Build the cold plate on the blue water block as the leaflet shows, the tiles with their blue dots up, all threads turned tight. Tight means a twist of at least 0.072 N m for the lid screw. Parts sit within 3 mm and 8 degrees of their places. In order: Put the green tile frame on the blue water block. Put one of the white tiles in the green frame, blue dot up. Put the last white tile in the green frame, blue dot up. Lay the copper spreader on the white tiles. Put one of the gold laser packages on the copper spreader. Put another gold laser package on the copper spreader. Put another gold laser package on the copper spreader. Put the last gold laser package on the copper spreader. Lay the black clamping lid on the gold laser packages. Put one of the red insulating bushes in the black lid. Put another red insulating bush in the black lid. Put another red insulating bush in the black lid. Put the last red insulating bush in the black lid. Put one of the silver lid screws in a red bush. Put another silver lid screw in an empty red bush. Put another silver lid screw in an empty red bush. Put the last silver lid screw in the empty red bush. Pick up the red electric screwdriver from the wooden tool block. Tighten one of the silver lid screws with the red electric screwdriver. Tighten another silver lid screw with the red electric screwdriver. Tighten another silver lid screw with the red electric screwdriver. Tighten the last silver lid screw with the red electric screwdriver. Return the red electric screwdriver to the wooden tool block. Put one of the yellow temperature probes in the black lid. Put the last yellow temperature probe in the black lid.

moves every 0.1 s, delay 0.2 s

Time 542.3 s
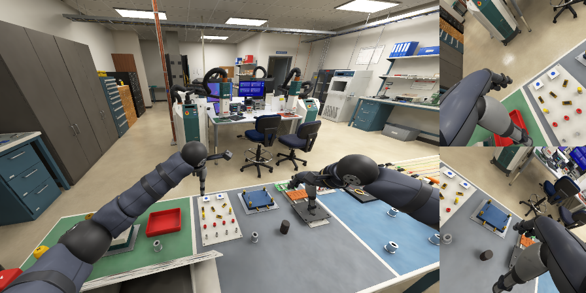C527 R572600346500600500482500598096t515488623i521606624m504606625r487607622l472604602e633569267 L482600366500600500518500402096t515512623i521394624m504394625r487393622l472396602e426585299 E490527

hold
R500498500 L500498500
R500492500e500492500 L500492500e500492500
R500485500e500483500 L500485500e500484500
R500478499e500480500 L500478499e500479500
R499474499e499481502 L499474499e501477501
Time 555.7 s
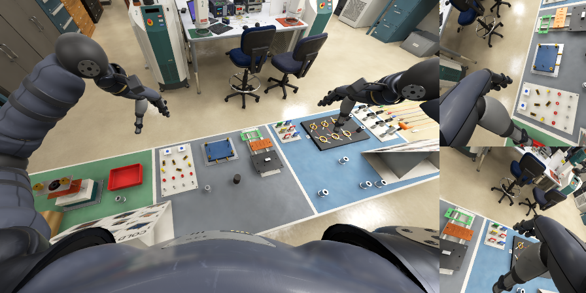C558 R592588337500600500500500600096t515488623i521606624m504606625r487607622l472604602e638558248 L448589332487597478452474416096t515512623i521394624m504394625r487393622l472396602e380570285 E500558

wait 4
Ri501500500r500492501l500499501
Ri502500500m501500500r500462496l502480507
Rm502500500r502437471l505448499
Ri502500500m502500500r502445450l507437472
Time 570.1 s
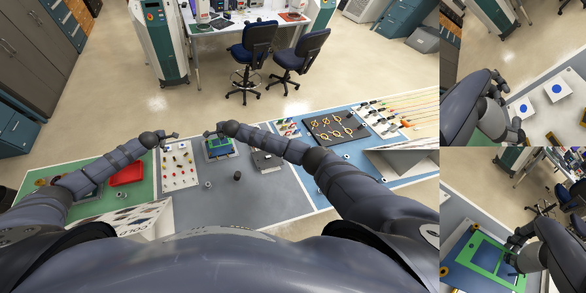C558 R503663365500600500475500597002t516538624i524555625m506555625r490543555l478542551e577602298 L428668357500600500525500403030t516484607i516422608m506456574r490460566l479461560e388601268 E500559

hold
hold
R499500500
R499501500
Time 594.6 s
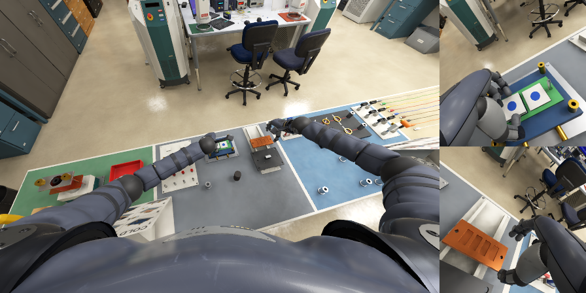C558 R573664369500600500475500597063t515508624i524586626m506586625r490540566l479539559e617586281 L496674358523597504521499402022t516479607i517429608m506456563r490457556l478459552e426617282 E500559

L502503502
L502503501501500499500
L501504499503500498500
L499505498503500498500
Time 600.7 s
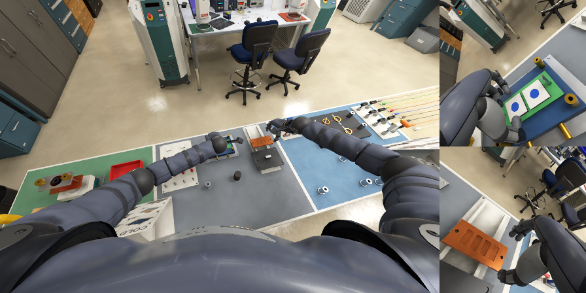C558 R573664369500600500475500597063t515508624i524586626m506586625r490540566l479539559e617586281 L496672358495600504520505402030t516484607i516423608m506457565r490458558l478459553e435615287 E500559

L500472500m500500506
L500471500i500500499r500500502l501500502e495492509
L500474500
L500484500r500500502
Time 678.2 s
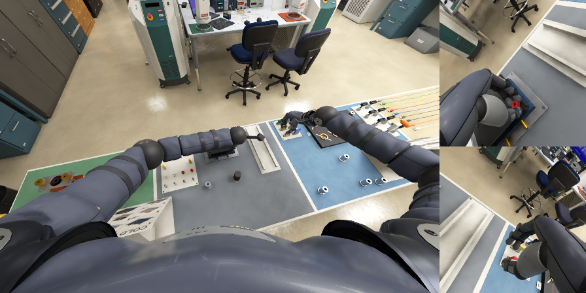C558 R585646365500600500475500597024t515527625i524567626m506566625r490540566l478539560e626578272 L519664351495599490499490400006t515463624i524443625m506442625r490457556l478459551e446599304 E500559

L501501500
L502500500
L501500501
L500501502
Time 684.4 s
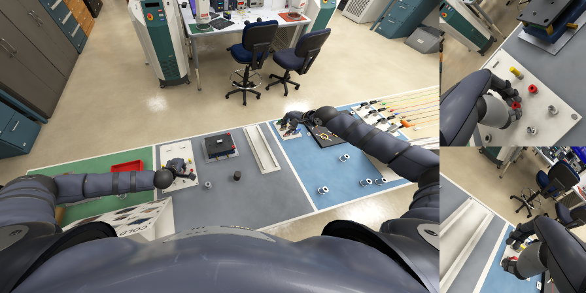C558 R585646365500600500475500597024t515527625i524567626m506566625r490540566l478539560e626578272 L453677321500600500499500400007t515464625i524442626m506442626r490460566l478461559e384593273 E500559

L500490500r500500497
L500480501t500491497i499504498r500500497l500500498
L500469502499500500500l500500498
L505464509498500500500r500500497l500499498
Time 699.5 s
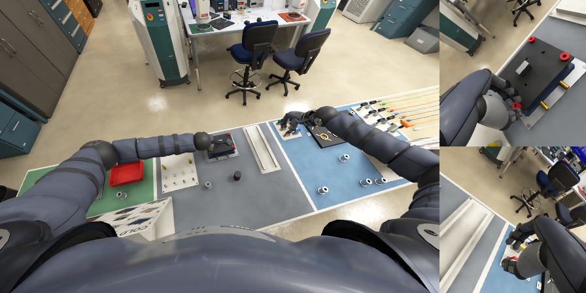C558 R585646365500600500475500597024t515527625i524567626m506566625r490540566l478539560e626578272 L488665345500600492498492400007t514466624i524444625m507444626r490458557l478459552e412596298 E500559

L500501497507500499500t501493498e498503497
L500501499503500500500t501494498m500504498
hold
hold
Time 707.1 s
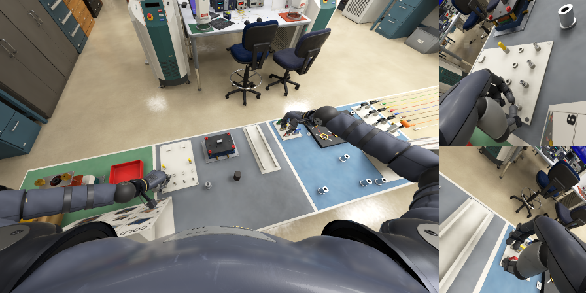C558 R585645365500600500475500597024t515527625i524567626m506566625r490540566l478539560e626578272 L434678304500600500449500414000t518465606i519445608m506457570r490460563l479460557e368575257 E500559

L500497500l500499499
L500495500e499494504
L500492500e498492503
L500486501e497490499
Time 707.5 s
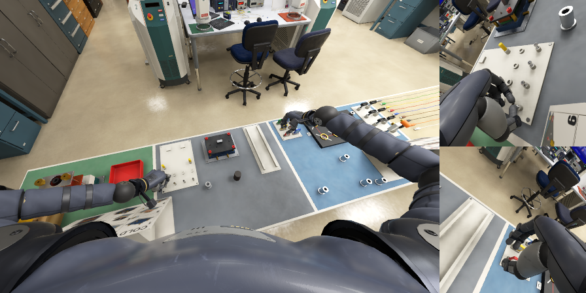C558 R585645365500600500475500597024t515527625i524567626m506566625r490540566l478539560e626578272 L434677304500600500449500414000t518465606i519445609m506457569r490459561l479460555e368574258 E500559

L501474500499500501500e494484494
L503463503e493479494
L513461512500498500500
L524467521500497500500
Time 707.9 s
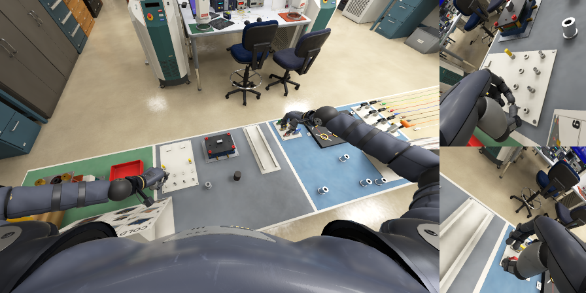C558 R585646365500600500475500597024t515527625i524567626m506566625r490540566l478539560e626578272 L435666304499600500449500414000t518465606i519445609m506457569r490459561l479460555e366567256 E500559

L533481529500497500500
L538493534500496500500
L540499536500496500500
L540500536500496500500e528518545
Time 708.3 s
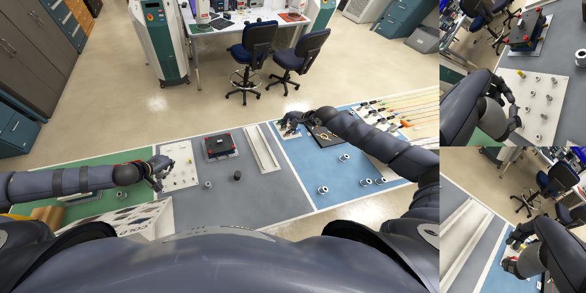C558 R585645365500600500475500597024t515527625i524567626m506566625r490540566l478539560e626578272 L448657316500600500454500411000t518465606i519445609m506457569r490459561l479460555e370571268 E500559

L540500535500496500500
L539499535500496500500
L539499535500496500500
L539500535501496500500
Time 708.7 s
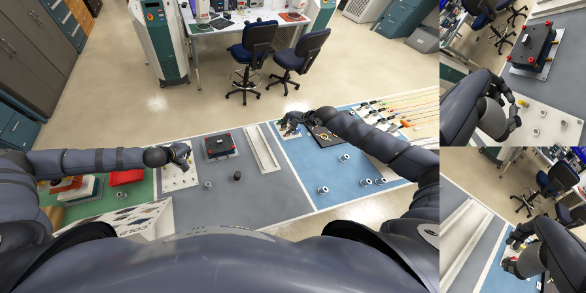C558 R585646365500600500476500597024t515527625i524567626m506566625r490540566l478539560e626578272 L465657332500600499459499409000t518465606i519445609m506457569r490459561l479460555e384578286 E500559

L540500535501496500500e539509532
L539500534501496500500t500498499i500503498e541506530
L539499534501496500500e542505526
L538500534500496500500
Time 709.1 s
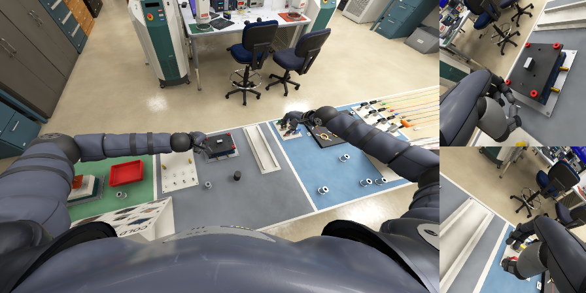C558 R585646365500600500475500597024t515527625i524567626m506566625r490540566l478539560e626578272 L483657347500600499465499406000t518465606i519445609m506457569r490459561l479460555e401582300 E500559

L536499532500497500500
L533499529501497500500
L530500526501497500500
L527500524
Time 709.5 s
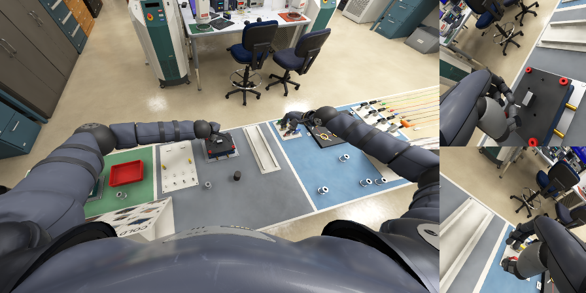C558 R585646365500600500475500597024t515527625i524567626m506566625r490540566l478539560e626578272 L499657361500600499470499405000t518465606i519446608m506457569r490459561l479460555e419585308 E500559

L523501521501498500500
L520502518e528499506
L517505515
L513507512
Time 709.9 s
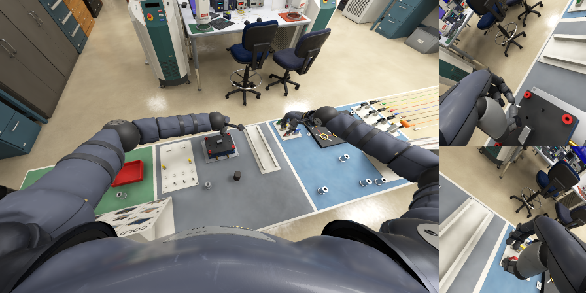C558 R585646365500600500475500597024t515527625i524567626m506566625r490540566l478539560e626578272 L510658370499600499473499404000t518465606i519446608m506457569r490459561l479460555e434585312 E500559

L507510506
L502510502
L500506501
hold
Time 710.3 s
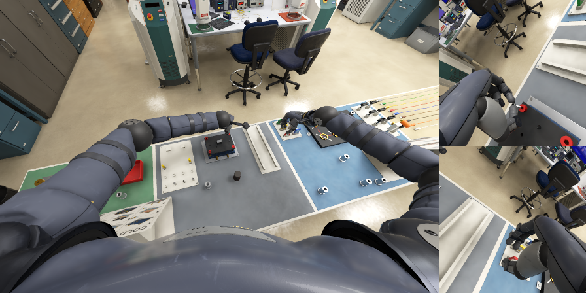C558 R585646365500600500475500597024t515527625i524567626m506566625r490540566l478539560e626578272 L513661374499600500473500404000t517465606i519446608m506457569r490459561l479460555e440587312 E500559

hold
hold
L500501499
L500502498
L500502499
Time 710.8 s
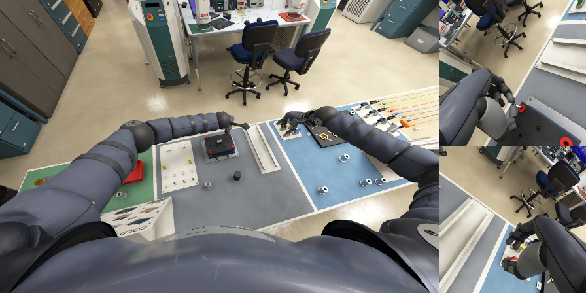C558 R585646365500600500475500597024t515527625i524567626m506566625r490540566l478539560e626578272 L513662374500600500473500404000t517465606i519446608m506457569r490459561l479460555e441587311 E500559

L500503500
L500504500
L500505500
L500506500
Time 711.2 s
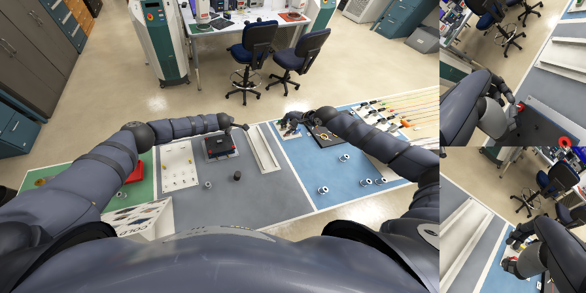C558 R585646365500600500475500597024t515527625i524567626m506566625r490540566l478539560e626578272 L514663374500600500473500404000t517465606i519446608m506457569r490459561l479460555e441588311 E500559

L500506499
L500504499
hold
hold
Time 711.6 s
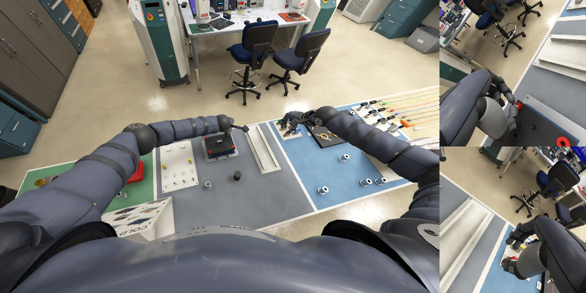C558 R585646365500600500475500597024t515527625i524567626m506566625r490540566l478539560e626578272 L514666374500600500473500404000t517465606i519446608m506457569r490459561l479460555e442589310 E500559

hold
Lt500499499i500501499
L499499500t501500500i500501500
L499498500t500502500i500498500
L500497500t500503501i500497500
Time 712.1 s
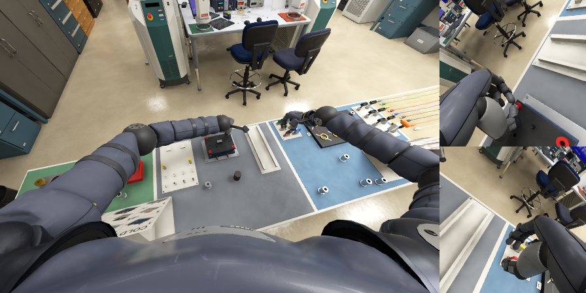C558 R585646365500600500475500597024t515527625i524567626m506566625r490540566l478539560e626578272 L514666374500600500473500404000t518465606i519446608m506457569r490459561l479460555e442589310 E500559

L500490500t500505501i499493500m500500501r500500501
L498484498t500502500i499494500m500500502r500500502l500500502
L486489487t500500499m500501503e476493501
L473498474500501500500m500501503r500500502e460497496
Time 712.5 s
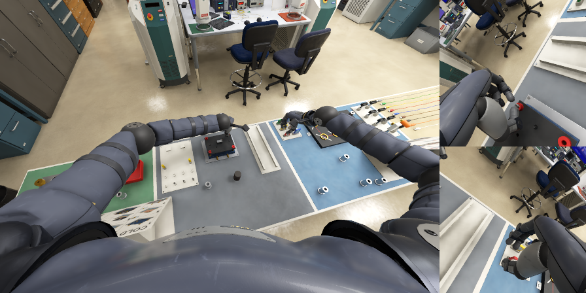C558 R585646365500600500475500597024t515527625i524567626m506566625r490540566l478539560e626578272 L513662373499600500473500404006t518469607i518440608m506457570r490459561l479460555e440587311 E500559

L464502465499503500500m500500502r500500502l500500502
L462503462499504499500m500500502
L461503462500505500500m500499502r500500502
L462504461499505500500l500501501e454497481
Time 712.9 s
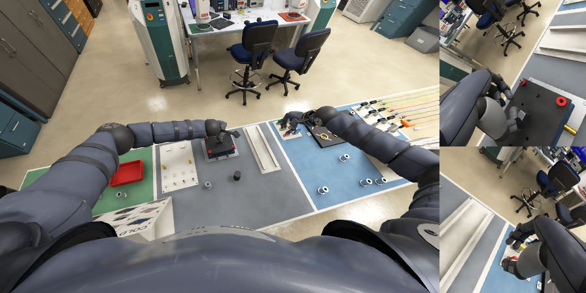C558 R585646365500600500475500597024t515527625i524567626m506566625r490540566l478539560e626578272 L499661360500600500469500405005t518468606i518438608m506457573r490459564l478460558e420587307 E500559

L462503461499505500500r500501501e456494479
L462503462499505500500r500501501e457494476
L461503462499505500500l501500501e459494473
L461503462500505500500l501500501e461492471
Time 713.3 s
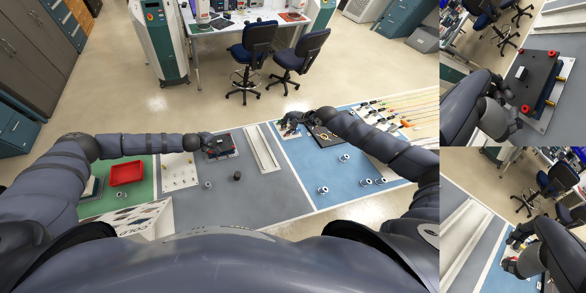C558 R585646365500600500475500597024t515527625i524567626m506566625r490540566l478539560e626578272 L482663343500600500462500407006t518468606i518438608m507457574r490460565l478461559e400586298 E500559

L462503462500505500500
L462504461499505500500
L463503463499505500500
L465503465500504500500
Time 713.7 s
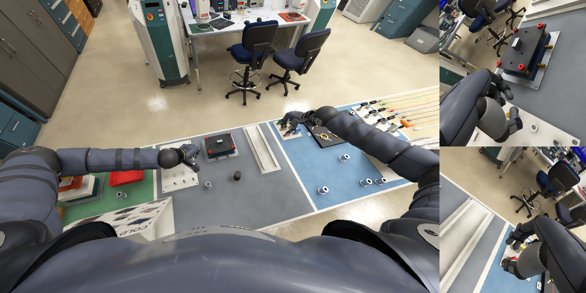C558 R585645365500600500475500597024t515527625i524567626m506566625r490540566l478539560e626578272 L465664326500600500455500411006t518468606i518438608m507457574r490460566l479461560e384582284 E500559

L468503468500503500500
L471503472499503500500
L476506477
L482509482500502500500
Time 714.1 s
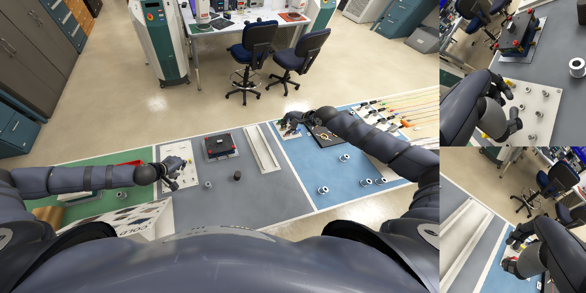C558 R585645365500600500475500597024t515527625i524567626m506566625r490540566l478539560e627578272 L451665312500600500450500413006t518468606i518438608m507457574r490460566l479461560e373576269 E500559

L489511489e496498491
L494512494e500501499
L498509498
hold
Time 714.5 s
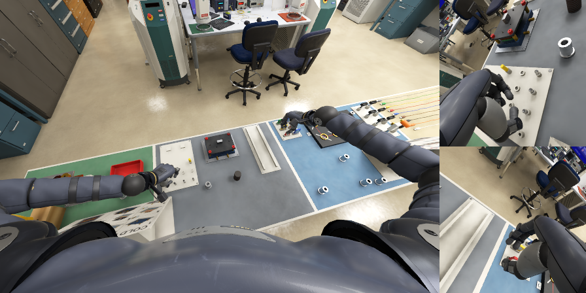C558 R585646365500600500475500597024t515527625i524567626m506566625r490540566l478539560e626578272 L445670307500600500449500414006t518468606i518438608m507457574r490460566l479461560e370575264 E500559

L500500500
hold
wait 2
L499506500
L499513500
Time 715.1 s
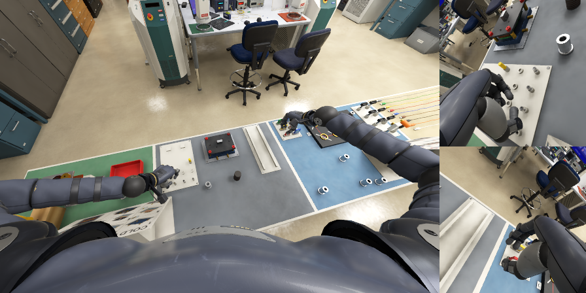C558 R585646365500600500475500597024t515527625i524567626m506566625r490540566l478539560e626578272 L445671307500600500449500414006t518468606i518438608m507457574r490460566l479461560e370575264 E500559

L500514500
L500513500
L500511500
L500508500
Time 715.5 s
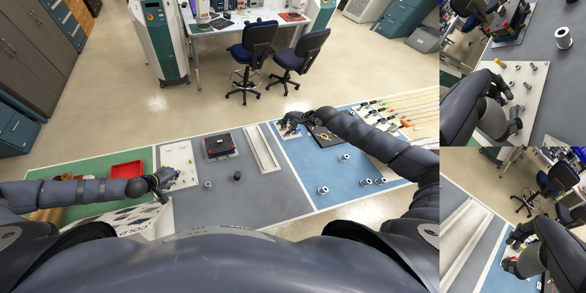C558 R585646365500600500475500597024t515527625i524567626m506566625r490540566l478539560e626578272 L445676307500600500449500414006t518468606i518438608m507457574r490460566l479461560e372579265 E500559

L500504500
hold
hold
Lt500496501i501505500
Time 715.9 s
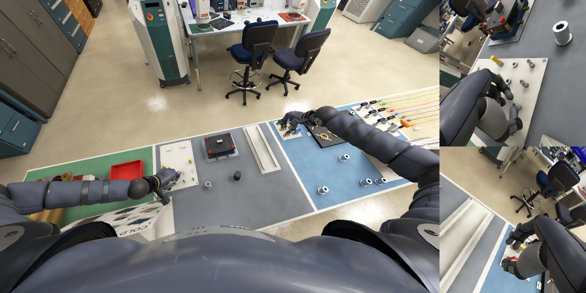C558 R585646365500600500475500597024t515527625i524567626m506566625r490540566l478539560e626578272 L445678307500600500449500414006t518468606i518438608m507457574r490460566l479461560e373580265 E500559

hold
Lt500496500i501505500
Li501505500
Li500505500
Lt500502499i500501499
